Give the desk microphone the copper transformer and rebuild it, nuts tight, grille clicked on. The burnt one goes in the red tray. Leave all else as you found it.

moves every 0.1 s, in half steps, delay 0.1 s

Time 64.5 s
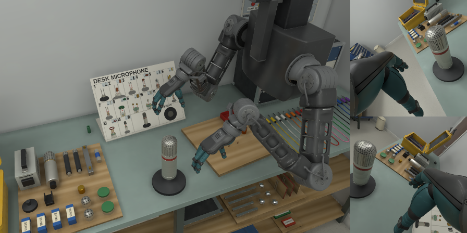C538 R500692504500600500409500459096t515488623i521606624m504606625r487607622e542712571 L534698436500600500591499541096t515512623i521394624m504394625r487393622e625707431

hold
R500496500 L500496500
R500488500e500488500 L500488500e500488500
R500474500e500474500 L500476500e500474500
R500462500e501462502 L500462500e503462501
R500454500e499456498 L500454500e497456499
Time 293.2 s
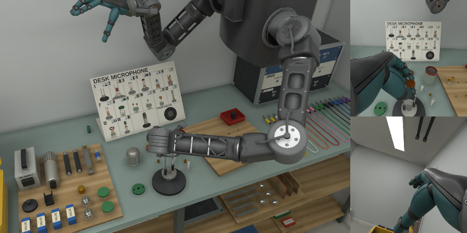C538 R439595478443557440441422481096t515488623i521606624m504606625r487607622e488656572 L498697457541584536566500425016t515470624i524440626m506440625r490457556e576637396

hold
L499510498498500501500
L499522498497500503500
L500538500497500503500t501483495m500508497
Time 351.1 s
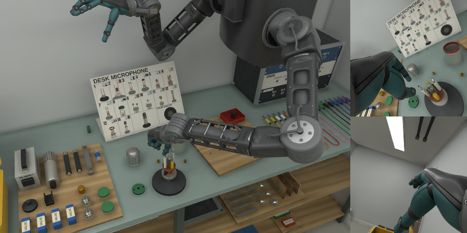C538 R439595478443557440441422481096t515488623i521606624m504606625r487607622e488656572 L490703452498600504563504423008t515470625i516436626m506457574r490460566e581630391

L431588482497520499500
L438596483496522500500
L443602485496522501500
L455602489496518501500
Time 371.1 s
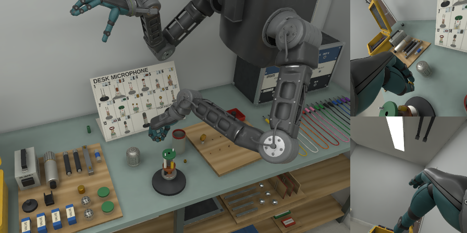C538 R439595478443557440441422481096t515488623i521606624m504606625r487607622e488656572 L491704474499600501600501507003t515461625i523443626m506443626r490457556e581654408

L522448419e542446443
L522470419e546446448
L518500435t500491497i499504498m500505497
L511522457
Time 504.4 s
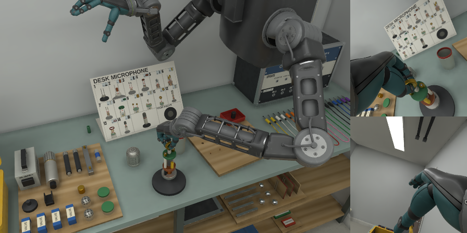C538 R439595478443557440441422481096t515488623i521606624m504606625r487607622e488656571 L499700457497600504564505424005t514464624i524444625m506444625r490457556e595645399

L500504500
L500506500
L500506500
L500500500
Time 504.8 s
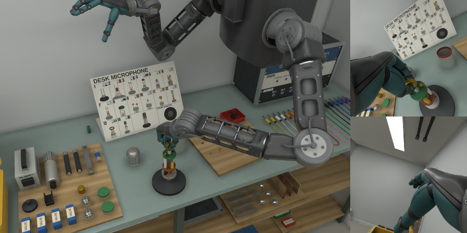C538 R439595478443557440441422481096t515488623i521606624m504606625r487607622e488656571 L499700457497600504564505424005t514464624i524444625m506444625r490457556e595645399

hold
hold
hold
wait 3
L500498500t503477490i498511496m499512494
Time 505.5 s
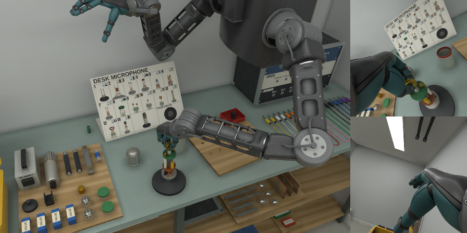C538 R439595478443557440441422481096t515488623i521606624m504606625r487607622e488656571 L499700457497600504564505424005t514464624i524444625m506444625r490457556e595645399

Lt505465482i497517492m499518490r500501501
L500500500t505464480i496518491m498519489
L500504500t505464481i495519492m499520489r499500500
L500508500r500499499
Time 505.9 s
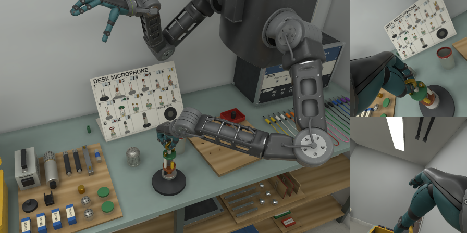C538 R439595478443557440441422481096t515488623i521606624m504606625r487607622e488656571 L499700457497600504564505424004t514462624i522444625m506444625r490458557e595645399

L502508499i500520491
L503512501m498518490
hold
L503512501t503464480i502520490
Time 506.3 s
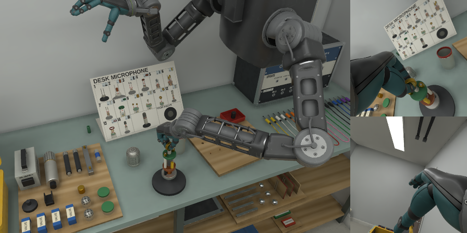C538 R439595478443557440441421481096t515488623i521606624m504606625r487607622e488656572 L499701457497600504564505424003t515463624i517444625m506446625r490457556e595645399

hold
hold
L506516500t502464481i498518492
L508518499
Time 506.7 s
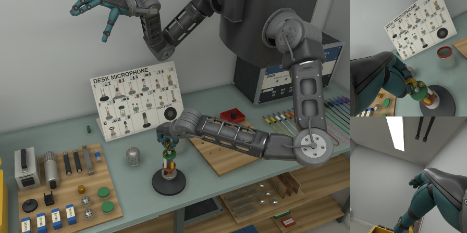C538 R438595478443557440441421481096t515488623i521606624m504606625r487607622e488656572 L498701457496600504564505424003t515463624i522445625m507445625r490457556e595645399

L509522501
L509524501i500519491
Lt506463481
hold
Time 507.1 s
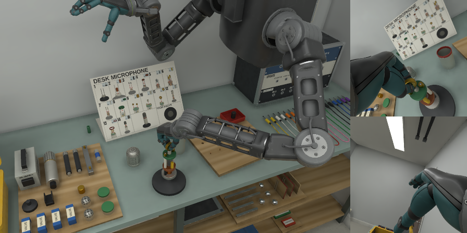C538 R438595478443557440441421481096t515488623i521606624m504606625r487607622e488656572 L499701457496600504564506424003t515463624i520444625m506445625r490457556e596645399

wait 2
L506518500
L504512500
L502508499
L502506499
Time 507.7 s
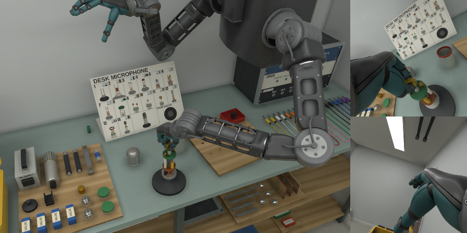C538 R438595478443557440441421481096t515488623i521606624m504606625r487607622e488656571 L499701457496600504564505424003t516463624i521444625m507445625r490457556e595645399

L502506499
hold
hold
L500500500500500500500
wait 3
Lt502476490i500512495m499511494
Lt500496499i500502499m500502499
Lt500502500i499498500m500498500
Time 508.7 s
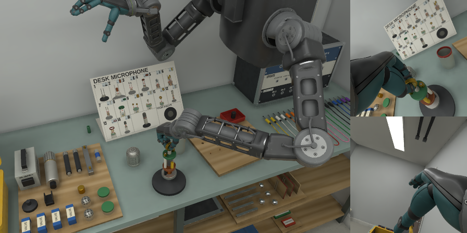C538 R439595478443557440441422481096t515488623i521606624m504606625r487607622e488656571 L499701457497600504564505424004t516464624i522444625m507445625r490457556e595645399

Lt500504500i499496500m500496500
Lt500507500i500492500m500491500r500501502
Lt499509500i501490500m500489500r500502505
Lt499506500i502494500m499493500r500501505
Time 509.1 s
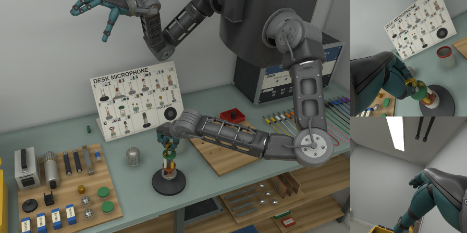C538 R439595478443557440441422481096t515488623i521606624m504606625r487607622e488656571 L499701457497600504564505424016t516469624i521438625m507438625r490457557e595645399

Lt499502500r500501505
L500498500r500501505
L502492499
L502480499r500501503
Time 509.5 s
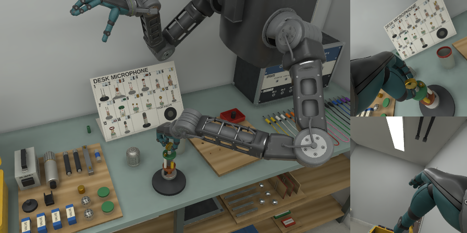C538 R439595478443557440441422481096t515488623i521606624m504606625r487607622e488656571 L499701457497600504564505424025t515473624i523433625m506433625r490459564e595645399

L502464499
L500458500
L500474500
hold
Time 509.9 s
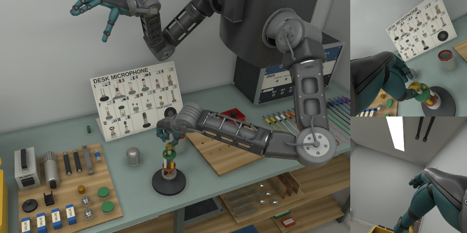C538 R439595478443557440441422481096t515488623i521606624m504606625r487607622e488656571 L499694456496600504564505424025t515473624i523433625m506433625r490460566e595643397

hold
hold
L501490504t500510500i501490500m500490500
L502480512499498498500t500522500i501478500m500479500
L507482529499490498500t500523500i500477500m500477500
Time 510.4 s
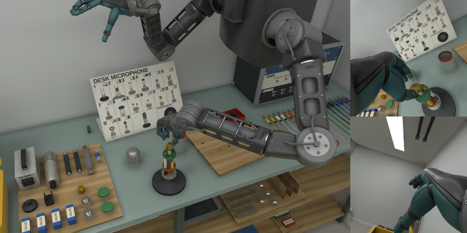C538 R439595478443557440441422481096t515488623i521606624m504606625r487607622e488656571 L499692457497600504564505424034t515477624i524428625m506428625r490460566e595643397

L511494551499484498500
L519514576499476498500
L518526592497470499500
L520536597498466501500
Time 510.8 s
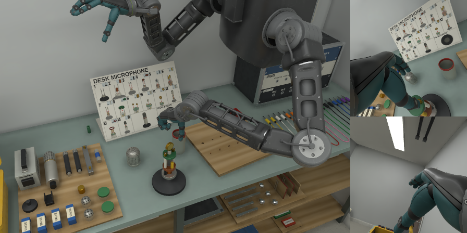C538 R439595478443557440441422481096t515488623i521606624m504606625r487607622e488656571 L502693469498600503574503433073t515497624i523409625m506409625r490460566e595646400

L520540595500466500500
L520546591499468498500
L517552590497468499500
L516558586497466499500
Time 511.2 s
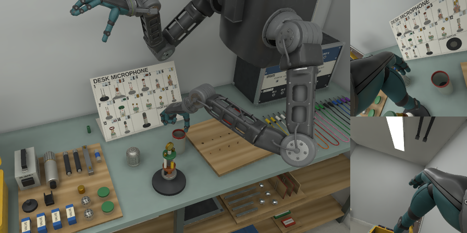C538 R439595478443557440441422481096t515488623i521606624m504606625r487607622e488656571 L506701488499600501587502451074t515498624i523409625m506408625r490460566e595660414

L516562582499468498500
L513562561499474498500
L508560544498480501500
L503546520
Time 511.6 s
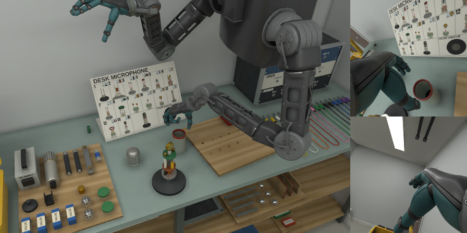C538 R439595478443557440441422481096t515488623i521606624m504606625r487607622e488656571 L509715504500600500596500471074t515498624i523409625m506408625r490460566e600672435

L503530507500496500500
L499514498
hold
hold
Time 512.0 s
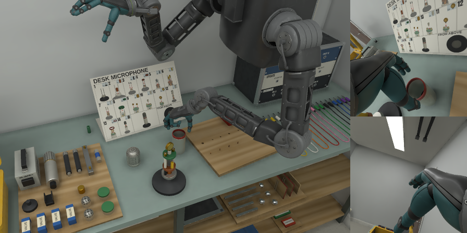C538 R439595478443557440441422481096t515488623i521606624m504606625r487607622e488656571 L509719505500600500596500473074t515498624i523409625m506408625r490460566e601672437

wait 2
Lt500501500i500499500
Lt500504500i500495500m500498500r500501505
Lt500509500i499491500m499493500r499500525
Lt501512499i498488499m499488500r498474550
Lt501510499i498493500m498488500r497446550
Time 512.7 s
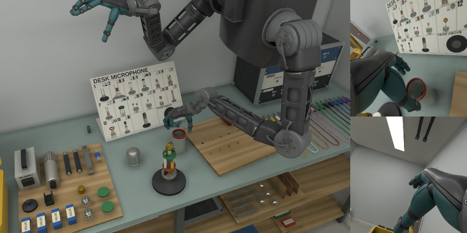C538 R439595478443557440441422481096t515488623i521606624m504606625r487607622e488656571 L509719505500600500596500473086t514504624i523401625m506404626r490462582e601672437

Li499495499r498436529
Lr500462507
Lt500501500r500482498
Lr500492498
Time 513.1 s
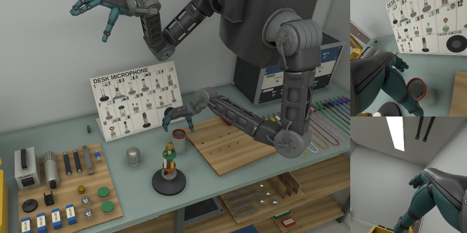C538 R439595478443557440441422481096t515488623i521606624m504606625r487607622e488656571 L509719505500600500596500473096t515512623i522395624m504394626r488400623e601672437

hold
L500504500t500493502i499510502m500507500r500507500
L500514500t500486501i499514501m500511499r500512500
L503528501i500507501m500511500r500512500
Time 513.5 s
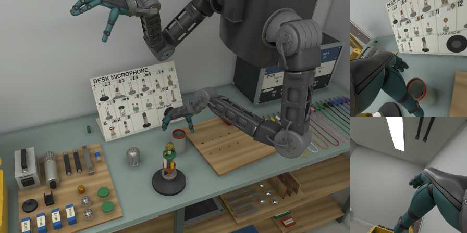C538 R439595478443557440441422481096t515488623i521606624m504606625r487607622e488656571 L509719505500600500596500473096t515511623i521396625m504396626r487395622e601672437

L503544501t499496500i500503500m500505500r500504500
L500552500t499500500m500501500r500503500
L499544498t500491501i500508500m500503500
L500528500t500497500i500503500
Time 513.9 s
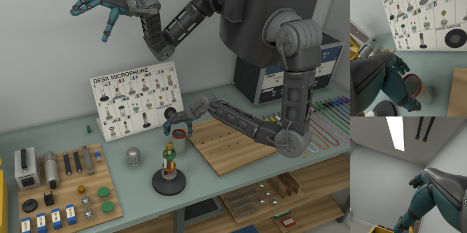C538 R439595478443557440441422481096t515488623i521606624m504606625r487607622e488656571 L510727505500600500596500473080t515501625i521406626m504406625r488406622e602673438

L500514500t501486500i500506500m500505500
Lt500501500i500500499m500501500
Lt500504499i500498499
Li500497500
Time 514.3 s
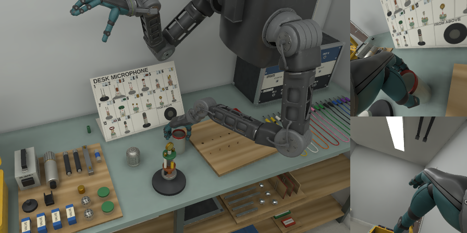C538 R439595478443557440441422481096t515488623i521606624m504606625r487607622e488656571 L510731505500600500596500473065t515490625i521412626m504410625r488408622e602673439

Lt500502499i500502500m500501500r500501500
Lt500495500i500506500m500505500r500505500
Lt500494500i500505500
Lt500494500i500506500m500505500r500505500
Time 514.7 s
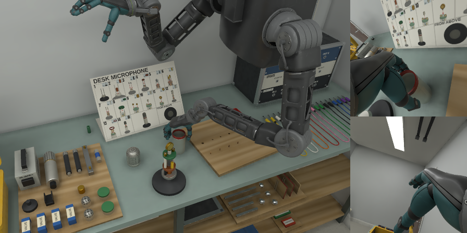C538 R439595478443557440441422481096t515488623i521606624m504606625r487607622e488656571 L510731505500600500596500473069t515496624i521412625m504410625r488409622e602673439

Lt500495500i500506500m500505500r500505500
Lt500495500m500505500r500505500
Lt500495500i500505500m500505500r500505500
Lt500501500i500500501m500505500r500505500
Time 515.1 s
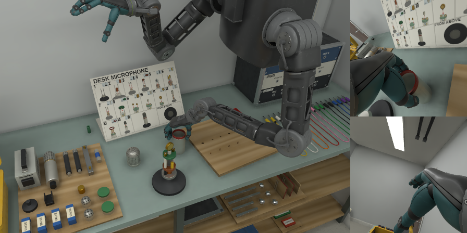C538 R439595478443557440441422481096t515488623i521606624m504606625r487607622e488656571 L510731505500600500596500473056t515489624i521418625m504418625r488417622e602673439

Lt500501500m500505500r500505500
Lt500494500i500503500m500501500r500505500
Lt501483499i500509499m500502500
Lt501476497i500512498m500504499
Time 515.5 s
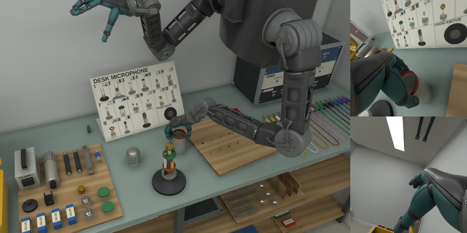C538 R439595478443557440441422481096t515488623i521606624m504606625r487607622e488656571 L510731505500600500596500473056t515490624i521419626m504420626r488422622e602673438

Li500512498m500505498
Lt501477496i499514498m500508498r500502500
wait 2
L500482500
L500460500
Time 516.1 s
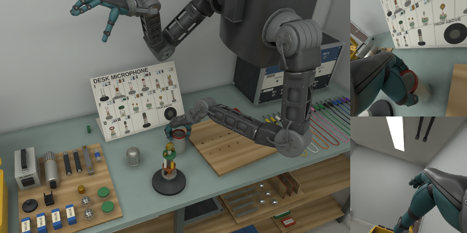C538 R439595478443557440441422481096t515488623i521606624m504606625r487607622e488656571 L510731505500600500596500473052t515487624i521419625m504419625r488425622e602673439

L498430494
L496408484500502500500
L493392471
L494390462
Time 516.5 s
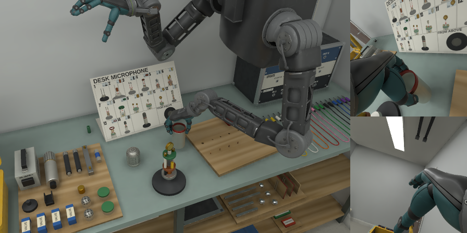C538 R439595478443557440441422481096t515488623i521606624m504606625r487607622e488656571 L509719503500600500596500473052t515487624i521419625m504419625r488426622e601672436

L490394452e477486462
L488398447e473484457
L487402439
L486404435
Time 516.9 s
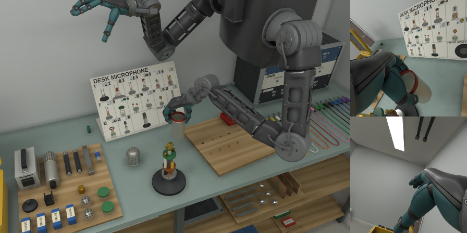C538 R439595478443557440441422481096t515488623i521606624m504606625r487607622e488656571 L507697494500600500596500472052t515487624i521419625m504419625r488426622e598669429

L485410428
L482412425
L482420419497500499500
L480426415
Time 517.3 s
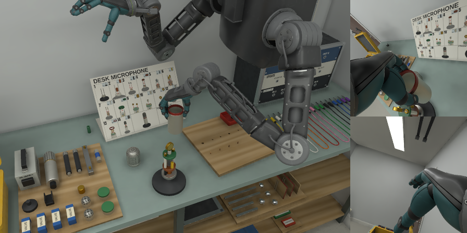C538 R439595478443557440441421481096t515488623i521606624m504606625r487607622e488656571 L504679480500600501596500473052t515487624i521419625m504419625r488426622e593664420

L480442414
L481462417
L486498437
L491526461
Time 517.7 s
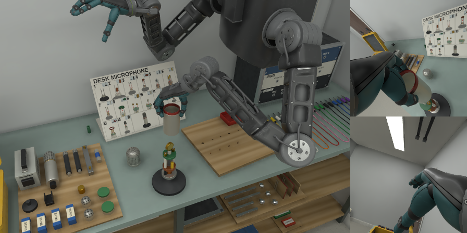C538 R439595478443557440441421481096t515488623i521606624m504606625r487607622e488656571 L500667463500600500596500473052t515487624i521419625m504419625r488426622e591658411

L495536482
L498530494
L499516498
hold
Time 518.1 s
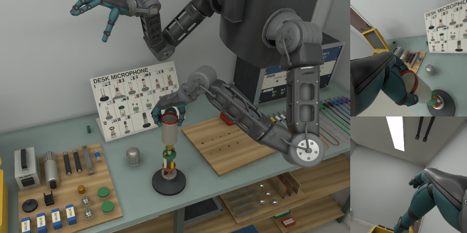C538 R439595478443557440441422481096t515488623i521606624m504606625r487607622e488656571 L499672457500600500596500473052t515487624i521419625m504419625r488426622e595656409

L500500500
hold
hold
L499510503
L499524503
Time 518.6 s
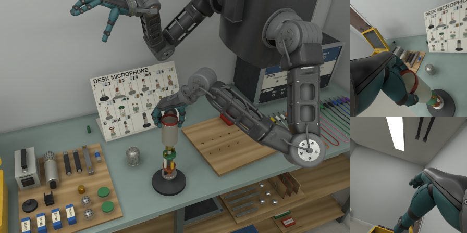C538 R439595478443557440441422481096t515488623i521606624m504606625r487607622e488656571 L499674457500600500596500473052t515487624i521419625m504419625r488426622e596657410

L501538502
L500544500
L500540500
L498528501
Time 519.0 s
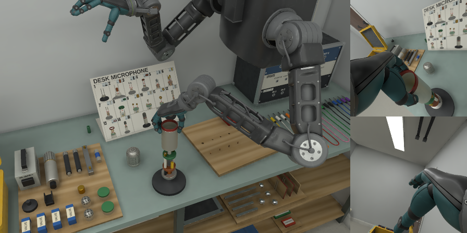C538 R439595478443557440441422481096t515488623i521606624m504606625r487607622e488656571 L499681458500600500596500473052t515487624i521419625m504419625r488426622e599657411

L501514502
L500504500501500502500
hold
hold
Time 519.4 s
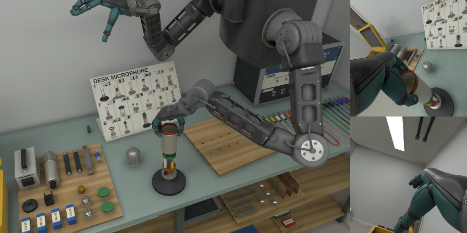C538 R439595478443557440441422481096t515488623i521606624m504606625r487607622e488656571 L499684458500600500596500473052t515487624i521419625m504419625r488426622e600658411

hold
L500500500
L501504497
L501508497
L501510497
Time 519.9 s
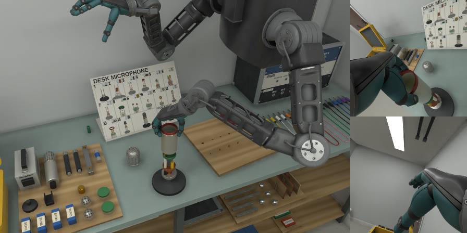C538 R439595478443557440441422481096t515488623i521606624m504606625r487607622e488656571 L499685458500600500596500473052t515487624i521419625m504419625r488426622e601658411

L500508500
L500506500
L500504500
L500504500
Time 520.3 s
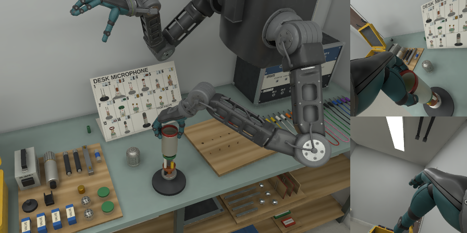C538 R439595478443557440441422481096t515488623i521606624m504606625r487607622e488656571 L499686457500600500596500473052t515487624i521419625m504419625r488426622e602658412

L500504500
L500506500
L500508500
L500508500
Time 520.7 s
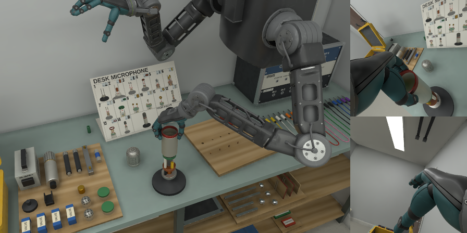C538 R439595478443557440441422481096t515488623i521606624m504606625r487607622e488656571 L499688457500600500596500473052t515487624i521419625m504419625r488426622e602658412

L498506501
L500506500
L500504500
L500504500
